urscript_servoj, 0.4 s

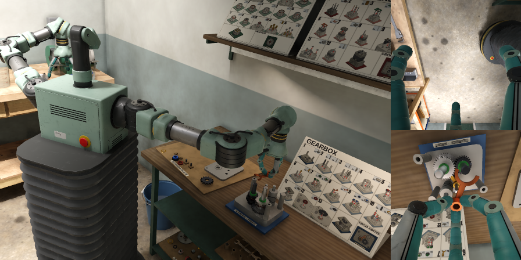R joints 92 108 -83 87 -134 123 93, 202 -700 184, 0 0 -100, 92 40 0, 14, tips 0 -14 146, 14 8 146, -13 8 146. L joints 120 64 -100 87 -130 138 -118, 460 449 321, 0 0 -100, 0 -100 0, 142, tips 0 82 147, 71 -41 147, -71 -41 147. Torso joints 355. Base. Camera -868 -699 842, 86 25 -44, 32 -94 9
servoj([1.6087, 1.8877, -1.4520, 1.5183, -2.3302, 2.1429, 1.6166]) # right
rq_move(229) # right
set_thumb([0.000, -0.014, 0.146]) # right
set_index([0.014, 0.008, 0.146]) # right
set_middle([-0.013, 0.008, 0.146]) # right
servoj([2.0881, 1.1139, -1.7372, 1.5227, -2.2651, 2.4007, -2.0577]) # left
rq_move(0) # left
set_thumb([0.000, 0.082, 0.147]) # left
set_index([0.071, -0.041, 0.147]) # left
set_middle([-0.071, -0.041, 0.147]) # left
set_torso([0.355])
set_base([0.000, 0.000, 0.0000])

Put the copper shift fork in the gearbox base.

servoj([1.6510, 1.8993, -1.5419, 1.5374, -2.2921, 2.0558, 1.6741]) # right
rq_move(254) # right
set_thumb([0.000, -0.003, 0.141]) # right
set_index([-0.001, -0.001, 0.137]) # right
set_middle([0.000, 0.001, 0.139]) # right
set_base([0.000, 0.000, 0.0001])
